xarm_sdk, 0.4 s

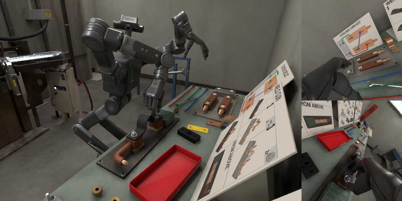R 377 -445 90, 0 0 -100, -22 -98 0, 12, tips 15 27 125, 15 66 126, 6 44 74, -10 40 66, -21 39 59. L 502 -45 267, 0 0 -100, -100 0 0, 96, tips 15 12 123, 21 -106 124, 4 -106 125, -13 -107 122, -28 -104 102. Base. Camera 538 -1095 437, -25 88 -40, 96 28 1
right.set_servo_cartesian([377.2, -445.1, 90.1, 179.9, 0.1, -12.7])
right.set_gripper_position(109)
right.move_thumb(14.7, 27.4, 124.9)
right.move_index(15.2, 65.8, 125.6)
right.move_middle(6.2, 43.5, 74.5)
right.move_ring(-9.9, 39.9, 66.1)
right.move_little(-21.5, 39.0, 59.5)
left.set_servo_cartesian([502.1, -44.7, 266.7, 179.9, 0.1, -90.0])
left.set_gripper_position(850)
left.move_thumb(15.0, 12.0, 123.1)
left.move_index(21.1, -105.6, 124.2)
left.move_middle(4.0, -106.2, 125.3)
left.move_ring(-12.5, -106.9, 121.5)
left.move_little(-28.1, -104.4, 102.2)
base.move(0.0, 0.0, 0.0)

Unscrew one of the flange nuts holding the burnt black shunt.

right.set_servo_cartesian([376.9, -445.5, 76.9, 179.9, 0.1, -12.7])
right.set_gripper_position(110)
right.move_thumb(14.7, 27.7, 124.9)
right.move_index(14.6, 66.2, 125.7)
right.move_middle(6.1, 43.4, 75.0)
right.move_ring(-10.0, 40.0, 66.2)
right.move_little(-20.4, 39.1, 59.5)
left.set_servo_cartesian([502.1, -44.5, 266.7, 179.9, 0.2, -90.0])
base.move(-0.1, 0.1, 0.0)
